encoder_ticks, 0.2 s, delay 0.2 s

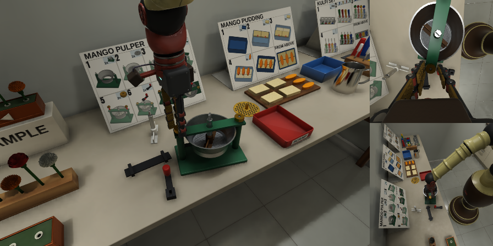R joints -6 24 21 88 0 47 93, 644 60 152, 0 -1 -100, -100 -5 0, 34. Torso joints 255. Base. Camera 256 168 506, 72 -24 -65, -37 -93 -7
1983,2319,2283,3050,2043,2583,3107,34,255,0,0,2048

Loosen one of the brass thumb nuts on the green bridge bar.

1983,2316,2285,3050,2043,2582,3384,22,255,0,0,2048
